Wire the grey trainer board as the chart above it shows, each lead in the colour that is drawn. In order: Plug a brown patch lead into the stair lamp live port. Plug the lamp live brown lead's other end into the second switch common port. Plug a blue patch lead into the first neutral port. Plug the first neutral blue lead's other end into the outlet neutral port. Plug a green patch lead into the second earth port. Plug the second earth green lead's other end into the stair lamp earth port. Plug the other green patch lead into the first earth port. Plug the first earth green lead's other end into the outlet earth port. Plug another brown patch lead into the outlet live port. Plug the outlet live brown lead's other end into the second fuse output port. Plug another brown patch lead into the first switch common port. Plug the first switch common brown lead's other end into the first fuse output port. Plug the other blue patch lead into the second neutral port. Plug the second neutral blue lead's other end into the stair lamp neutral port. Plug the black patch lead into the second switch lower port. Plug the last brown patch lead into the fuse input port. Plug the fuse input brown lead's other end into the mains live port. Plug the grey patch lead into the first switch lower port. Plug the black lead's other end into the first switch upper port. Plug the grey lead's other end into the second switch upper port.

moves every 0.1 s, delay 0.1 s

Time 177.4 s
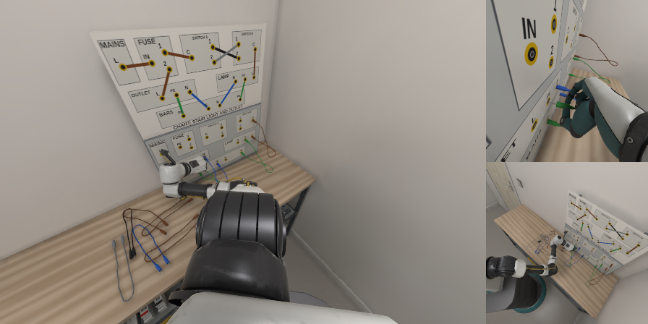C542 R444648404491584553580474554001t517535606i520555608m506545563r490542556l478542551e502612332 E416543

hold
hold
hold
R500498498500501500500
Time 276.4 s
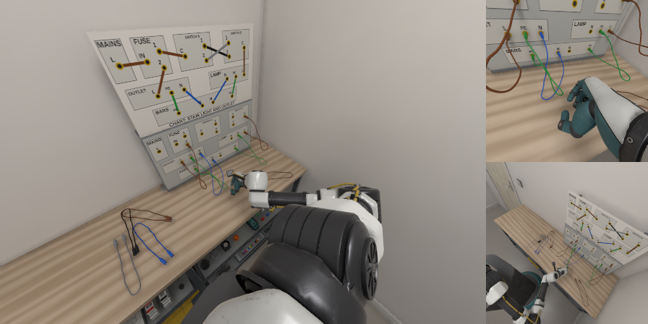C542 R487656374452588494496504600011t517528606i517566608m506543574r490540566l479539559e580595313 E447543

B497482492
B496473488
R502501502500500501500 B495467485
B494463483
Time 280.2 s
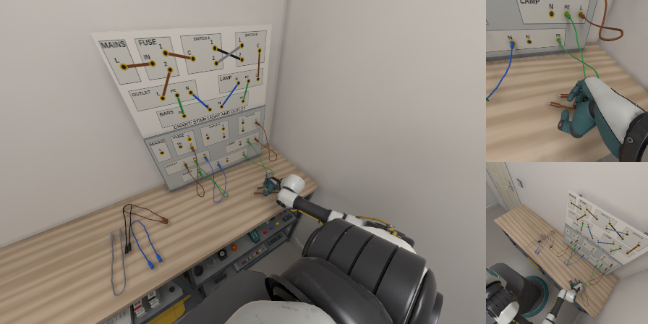C542 R528672383450587498506506600011t517528606i517566608m506543574r490540566l479539559e589606290 E461543

R495522524505494503500
R496517525504496502500
R497509524503498501500
R498503521
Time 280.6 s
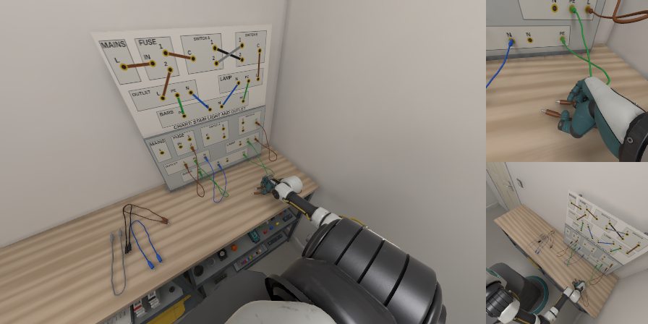C542 R526680393446584499499501600011t517528606i517566608m506543574r490540566l479539559e578614294 E461543

R499500513
R499499505
hold
hold
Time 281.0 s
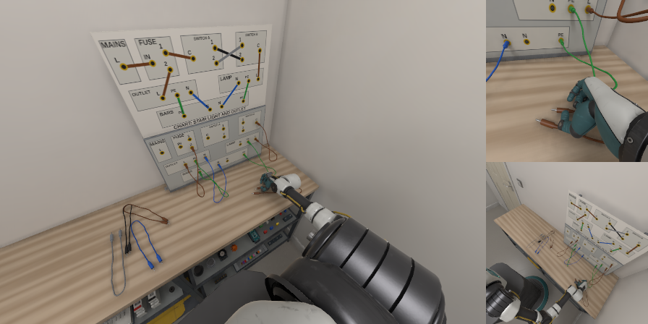C542 R526681397446584499499500600011t517528606i517566608m506543574r490540566l479539559e573615299 E462543

hold
hold
R500499500
hold
R500499500
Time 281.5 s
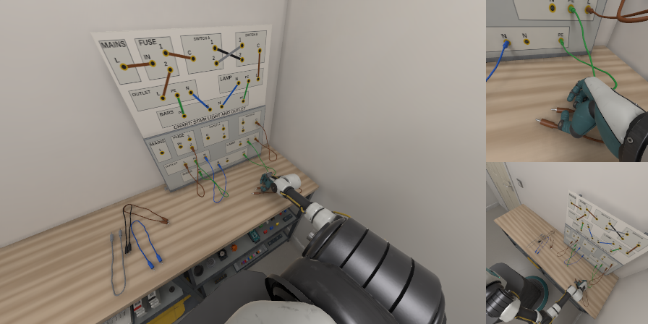C542 R526681398446584499499500600011t517528606i517566608m506543574r490540566l479539559e573615299 E461543

hold
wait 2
R499504498500499500500
R499509498500497500500
R499511498
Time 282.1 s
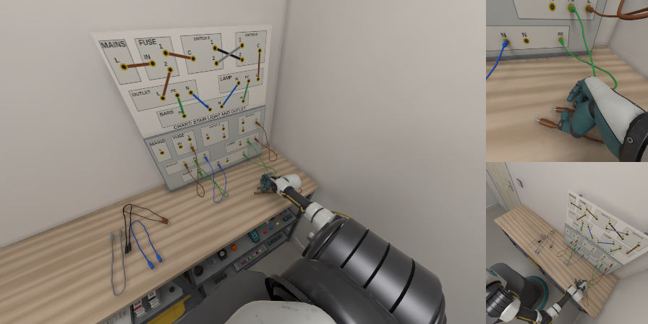C542 R527682397446584499498500600011t517528606i517566608m506543574r490540566l479539559e572615299 E461543

R498508499
R499506499
R499504499t500505500i501495500
R499502499
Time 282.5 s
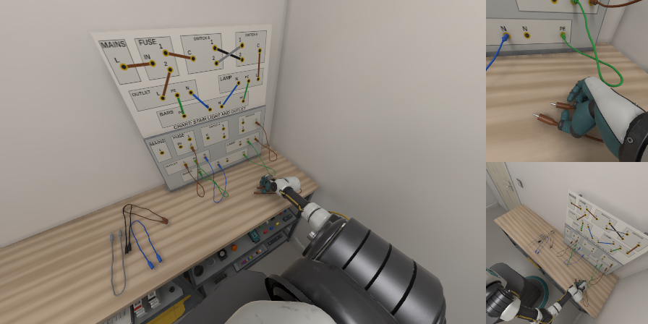C542 R526686397446584498496500600011t517528606i517566608m506543574r490540566l479539559e570616300 E461543

R499502499i501495500
R499503499i500495500
Ri500495500
Rt499503500i500495500
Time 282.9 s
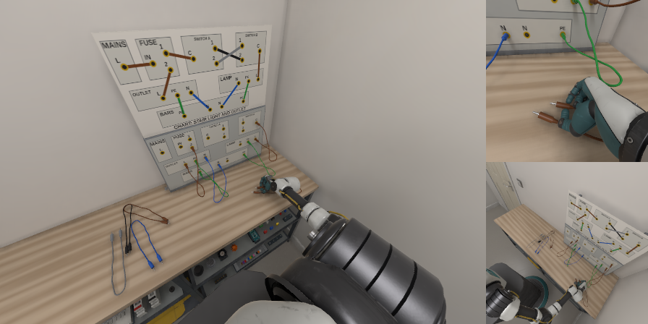C542 R526686398447585498496500600005t518532606i518559608m506543574r490540566l479539559e569616301 E461543

Rt499504500i500495500
Rt499501500i500499500
R499502498t500507496i501493496m500500499r500500499l500500499
R499499498t501514492i503487491m500500497r500500497l500500498
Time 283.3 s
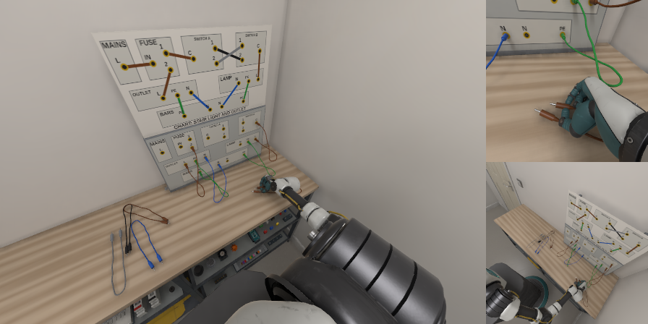C542 R526686398447584499496499600002t518533607i518556608m506543574r490540566l479539559e569616301 E461543

R499494498t502519489i504482488l500500497
R499486498m500500497r500500497
R499481499t501517491i503485491m500500497r500500497l501501498
R499484498t500513494i502489494m500500497l501501498
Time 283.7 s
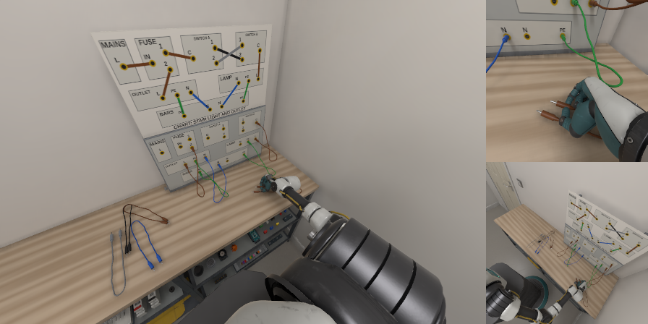C542 R526684397447585498496500600000t519535606i519555607m506543570r490540562l479539556e570616300 E462543

Rt500508496i501492496m500500497r500500497l501501498
Ri501492496m500500497l500500498
Rm500500497r500501497l500500498
Rm500500497l500500498
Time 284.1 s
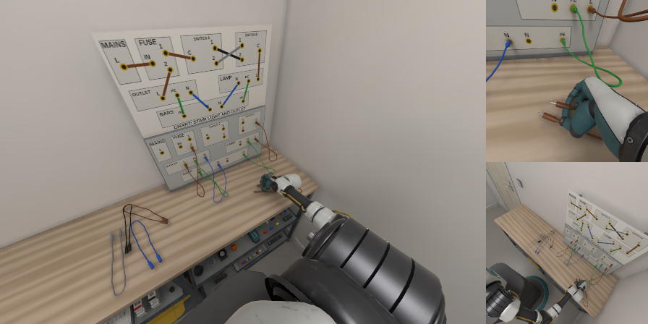C542 R526681397446584498496500600000t518534606i519555608m506543566r490540559l479540554e573614299 E461543

R499496498
R500491496500501499500m500501498r500501498l500501498
R499485489499503497500
R497479480496504494500
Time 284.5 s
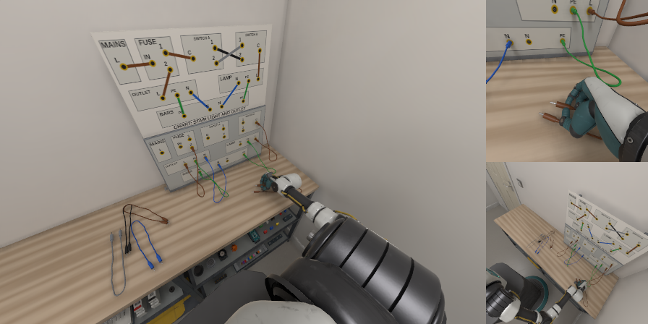C542 R527679396447585498497500600000t518534606i519555608m506544564r490541557l478541551e574614299 E462543

R495473471494505491500m500501499r500502499
R496467466494507488500t501511494i502490494
R495461465497511487500t501513493i503488493
R493453468501515487500t501515492i503486492
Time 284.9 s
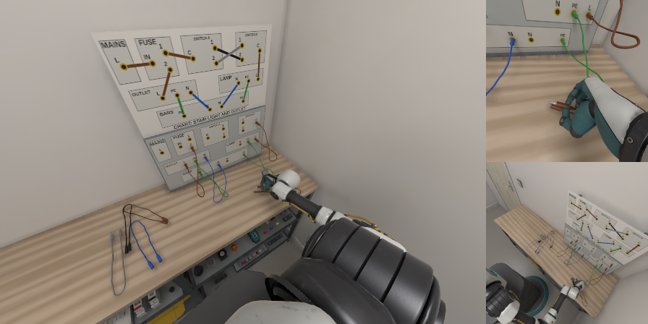C542 R526670386458591496505506600001t518534606i519555608m506545563r490543556l478541551e582611294 E462543

R489446475505519489500t502517490i504485490
R486440484508521493500t502519489i504483489
R482439494509523497500t502520488i504483488
R479440504508525500500
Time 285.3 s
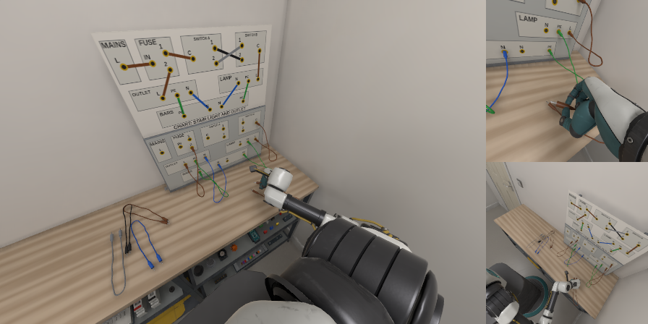C542 R523650378470595512530497595000t518535606i519555608m506545562r490543556l478541551e587609290 E461543

R473448513506525504500i504482488
R465457521505524507500
R456468527503521508500
R449478530501518508500
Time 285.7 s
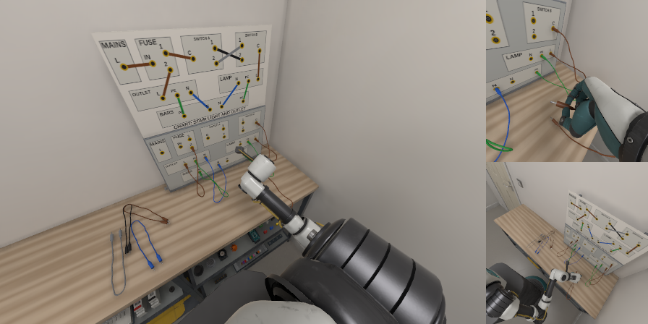C542 R513631384471591529558492581000t518535606i519555608m506545562r490543556l478541551e562624292 E461543

R445485532500515508500
R445489532499514507500t501515491i503486491l500501500
R445490531499514505500t500511494i502490494m500500499r499501499
R446490530499515503500t501510494r499500499
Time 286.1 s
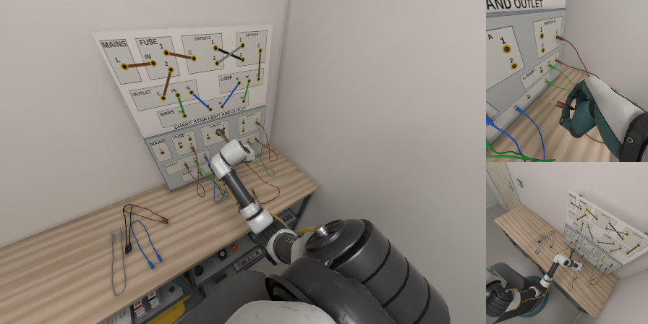C542 R494626397469589535574499567000t518535607i519555608m506545562r490543556l478542551e526625300 E462543

R445489528500514502500t501509495i502491495
R446486526501512501500m500500501
R452487522501509500500t501511494i501490494
R462489520501506500500t501513493i500489493r500500501
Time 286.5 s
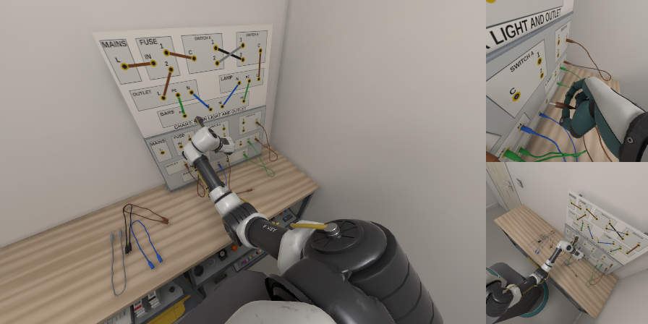C542 R474622408474588539585501553001t518534607i522554608m506545562r489543555l478542550e501613308 E461543

R473492518501504500500t502515492i500487492
R484495515t502513493i500489493
R492497510500501500500t501509495i502491495
R497498504r500500499
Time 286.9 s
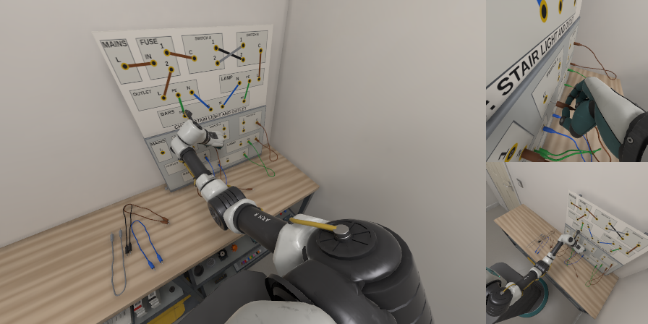C542 R464620415476588541587501549000t518535606i519555608m506545563r490543556l478542551e492601314 E462543

R499498500
hold
hold
hold
hold
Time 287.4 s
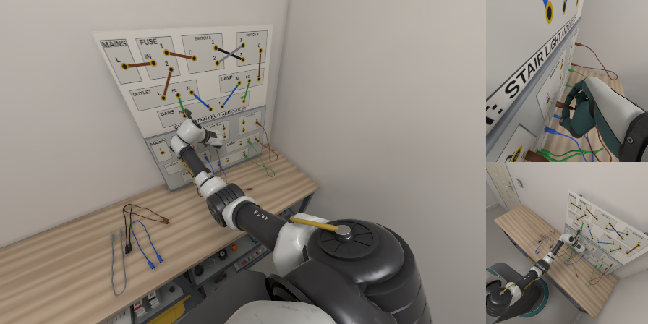C542 R463620416476588541587501549001t518534607i520555608m506545563r490543555l478542551e491599315 E461543

hold
R500498497
hold
R500498498
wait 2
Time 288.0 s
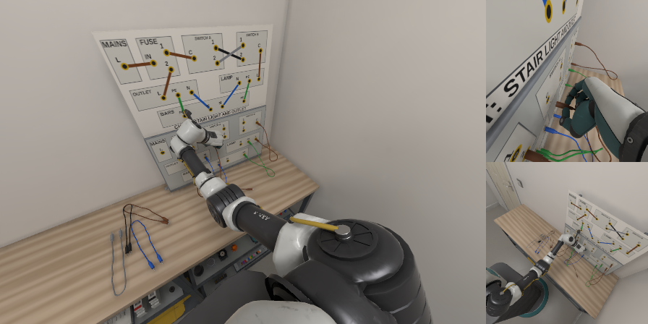C542 R464620415476588541587501549001t518534607i520555608m506545563r490543555l478542551e491599315 E461543

R500498498501503500500
R500499498504508500500
R499500499504509501500
R498499500
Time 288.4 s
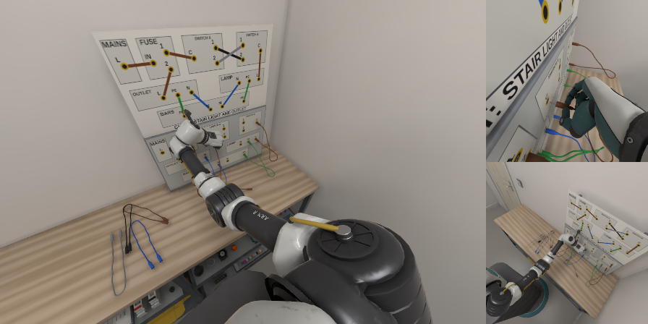C542 R464620415479587545590500543001t518534607i520555608m506545563r490543555l478542551e490598315 E461543

R498498502501502500500
R497498503
R498497503
R498494501
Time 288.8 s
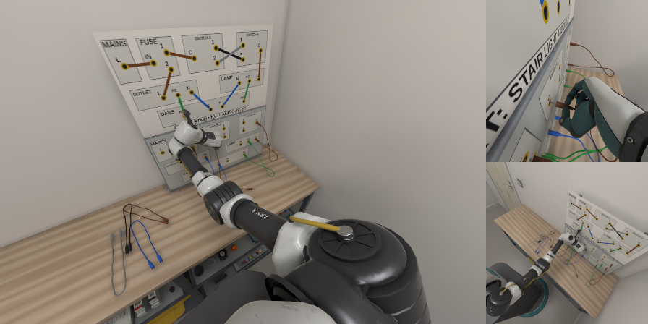C542 R463620417480586546591499541001t518534607i520555608m506545563r490543555l478542551e489596316 E461543

R499492500
R498492500t502511495i501490494
R498494502t503513493i502488492
R498496502t503515492i502487491
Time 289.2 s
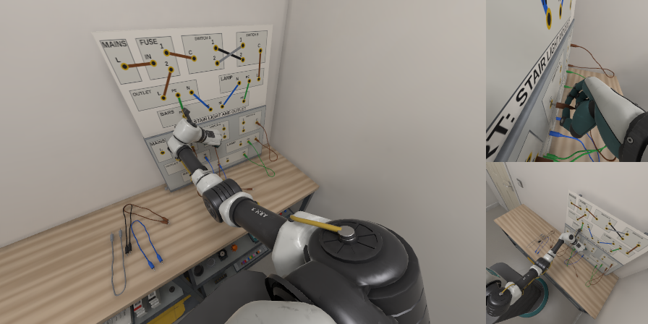C542 R462619418480586546591499541001t517534607i519555608m506545563r490543555l478542551e488595317 E461543

Rt503517491i503485490
R500498498t504518489i504484488
hold
hold
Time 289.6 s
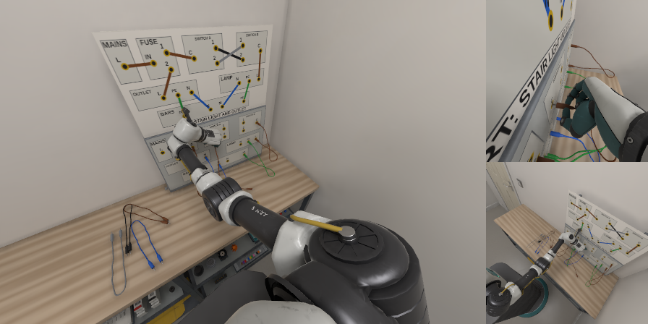C542 R462619418480586546591499541001t517534607i519555608m506545563r490543555l478542551e488594317 E461543

Ri504484489
hold
hold
Rt504519489i504483488
R500497500t504524484i505479483
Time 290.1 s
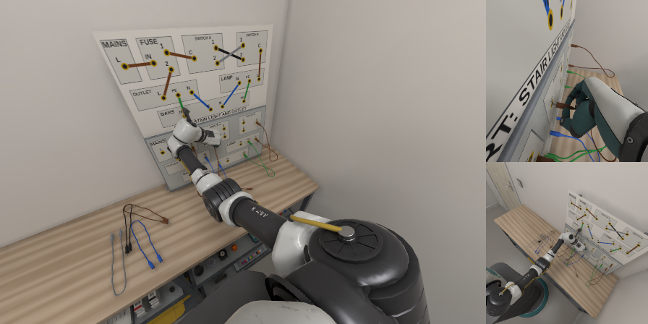C542 R462619418480586546591499541000t517534607i519555608m506545563r490543555l478542551e488594317 E461543

R499497501500500501500t504525483
R498496503i506478482
R497497503t505525483
R496497504
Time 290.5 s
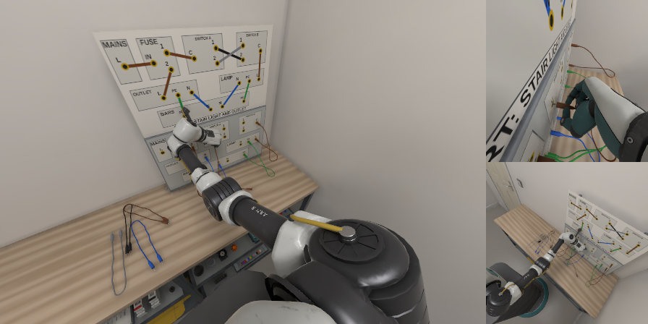C542 R462618419479586546591500541000t517535607i519555608m506545563r490543555l478542551e488594318 E461543

R496498503
R496496503
R496497504
R495497504
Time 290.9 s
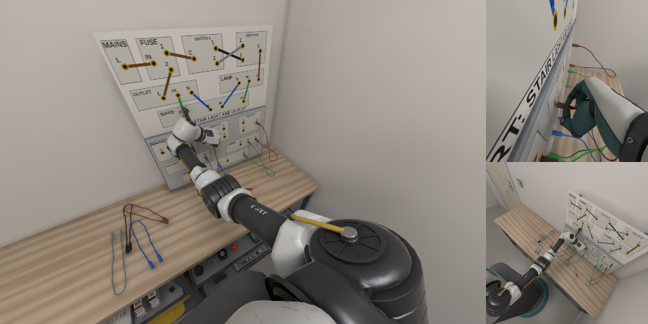C542 R461619419480586546591500541000t517535606i519555608m506545563r490543555l478542551e487592319 E462543

R495497505
R494497506
R494497507
hold
